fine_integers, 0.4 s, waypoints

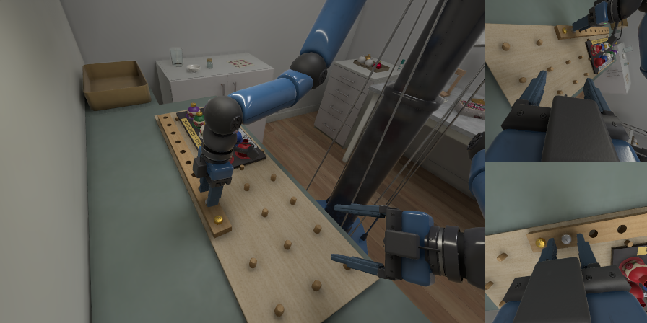R 634 -180 70, 17 -4 -98, -24 -97 0, 42. L 546 110 166, 12 -81 -58, -64 -51 57, 75. Base. Camera 836 130 511, -53 -53 -66, -74 67 7
63360,-17952,7034,30881,-3709,2690,4186,54557,11003,16644,21269,-7030,5251,7487,0,0,0

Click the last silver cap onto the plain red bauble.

63483,-17986,4601,30882,-3706,2690,4186,54544,10997,16663,21270,-7031,5252,7487,7,-12,-2
